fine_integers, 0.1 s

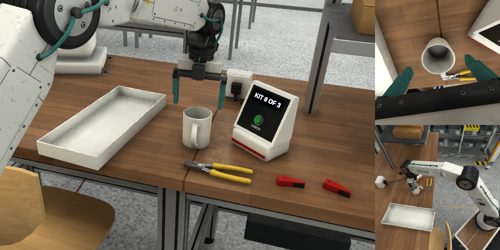R 882 270 129, 0 0 -100, 76 -64 0, 110. Camera 383 -511 551, 45 76 -47, 87 -49 5
88215,27025,12910,-28453,-13228,34,10997

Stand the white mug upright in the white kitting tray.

88212,27031,12249,-28436,-13289,27,11000
